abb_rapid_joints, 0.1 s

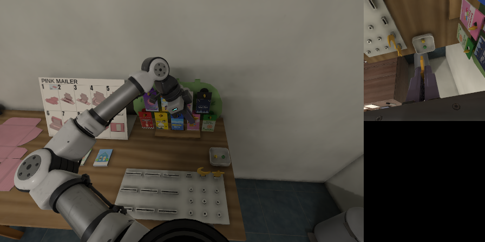R joints -65 85 70 112 67 88 42, 678 -21 1000, -1 -50 -86, 100 -3 0, 4. Torso joints 606. Base. Camera 252 2 1402, 72 2 -69, 3 -100 0
MoveAbsJ [-64.7,84.9,70.1,111.5,66.5,88.2,41.7], vmax, fine, tool0;
g_MoveTo 3.6;
Set_torso [606.3];
Set_base [0.0,0.0,0.0];

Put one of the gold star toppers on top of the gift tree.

MoveAbsJ [-59.3,89.8,66.5,102.1,63.2,91.5,43.0], vmax, fine, tool0;
g_MoveTo 0.4;
Set_base [-0.1,0.0,0.0];
